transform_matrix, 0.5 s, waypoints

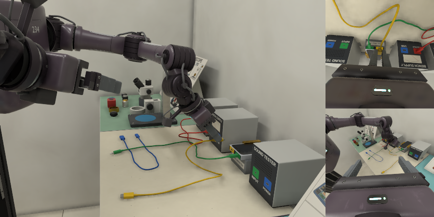R 395 -258 337, 20 92 -34, 97 -24 -7, 110. L 647 97 102, 58 21 -79, -34 94 1, 12. Base. Camera 590 -699 433, -13 95 -30, 99 13 0
right matrix: 0.144 0.968 0.204 0.395 0.313 -0.241 0.919 -0.258 0.939 -0.069 -0.338 0.337; gripper: 0.110
left matrix: -0.745 -0.337 0.576 0.647 -0.263 0.942 0.210 0.097 -0.613 0.005 -0.790 0.102; gripper: 0.012
base: 0.000 0.000 0.000

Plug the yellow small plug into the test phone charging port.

right matrix: 0.144 0.968 0.205 0.395 0.314 -0.241 0.918 -0.258 0.938 -0.068 -0.339 0.337
left matrix: -0.743 -0.330 0.583 0.657 -0.258 0.944 0.205 0.101 -0.618 0.002 -0.786 0.079; gripper: 0.000
